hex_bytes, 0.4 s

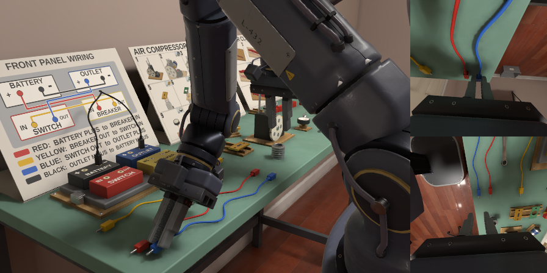R 164 246 862, 11 98 14, -80 0 61, 24. L -71 348 560, -39 77 -51, 79 0 -61, 11. Base. Camera 374, 0 30 95, 100 0 0

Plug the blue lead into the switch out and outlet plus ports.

8BB80A86F7FD605803C887BE7FE6F87FCB75802FFF800800800
